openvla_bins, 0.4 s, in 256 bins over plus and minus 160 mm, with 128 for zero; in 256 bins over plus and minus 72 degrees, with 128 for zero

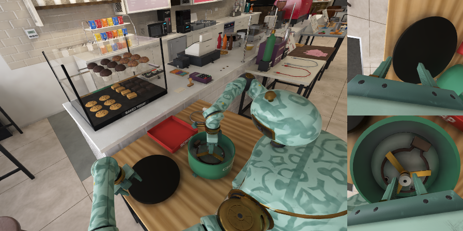R 191 167 816, 8 80 59, 15 -60 79, 39. L -183 318 714, 30 62 73, 66 -68 32, 69. Base. Camera 730, -8 -80 -59

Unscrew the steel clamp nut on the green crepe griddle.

128 128 129 135 191 175 90 128 128 128 128 128 128 159 128 128 128
